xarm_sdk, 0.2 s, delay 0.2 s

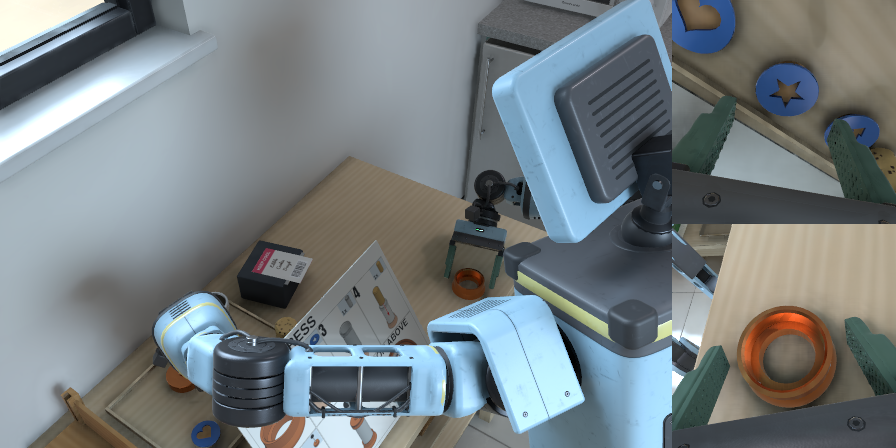R 455 -5 27, -53 56 -64, 72 69 1, 88. L 397 558 68, -12 -21 -97, 85 -53 2, 70. Base. Camera -350 642 1130, 68 -28 -68, -43 -90 -5
right.set_servo_cartesian([454.7, -5.5, 27.0, 179.4, -50.0, 134.3])
right.set_gripper_position(682)
left.set_servo_cartesian([397.3, 557.8, 67.8, 179.1, 13.9, 57.6])
left.set_gripper_position(541)
base.move(0.0, 0.0, 0.0)

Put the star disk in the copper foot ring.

right.set_servo_cartesian([466.6, -19.9, 65.3, 179.5, -50.0, 134.1])
left.set_servo_cartesian([396.0, 553.4, 41.6, 179.1, 13.9, 57.6])
base.move(-0.2, 0.0, 0.0)
